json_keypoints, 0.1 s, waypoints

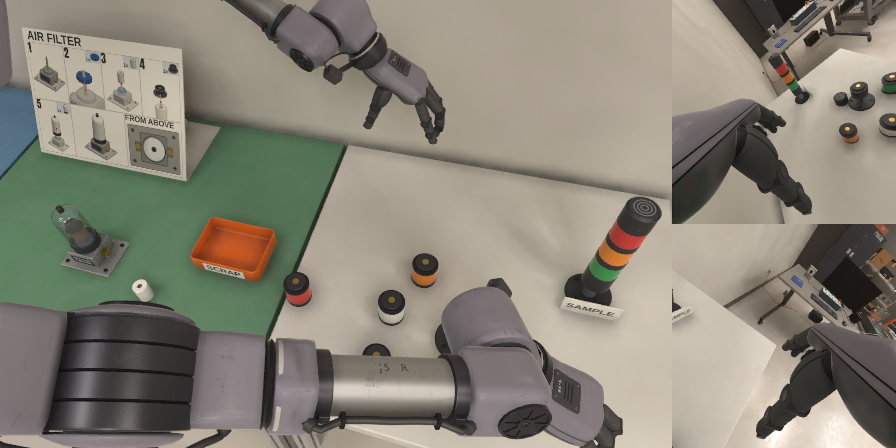R 638 78 238, 0 0 -100, 100 0 0, 96, tips 15 -12 123, 26 105 124, 5 106 125, -16 106 122, -40 102 103. L 357 491 271, 0 0 -100, -100 0 0, 96, tips 15 12 123, 26 -105 124, 5 -106 125, -16 -106 122, -40 -102 103. Base. Camera 488 -169 902, -23 55 -80, 95 30 -7
{"right": {"points": [638.1, 78.1, 357.6, 580.1, 78.1, 237.6, 696.1, 78.1, 237.6], "thumb": [15.0, -11.9, 123.1], "index": [25.9, 105.4, 124.4], "middle": [5.0, 106.2, 125.3], "ring": [-16.1, 106.2, 121.8], "little": [-39.7, 102.0, 103.2]}, "left": {"points": [357.0, 491.2, 391.0, 299.1, 491.2, 271.0, 415.1, 491.2, 271.0], "thumb": [15.0, 11.9, 123.1], "index": [25.9, -105.4, 124.4], "middle": [5.0, -106.2, 125.3], "ring": [-16.1, -106.3, 121.7], "little": [-39.7, -102.0, 103.2]}, "base": [0.0, 0.0, 0.000]}

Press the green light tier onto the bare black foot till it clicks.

{}
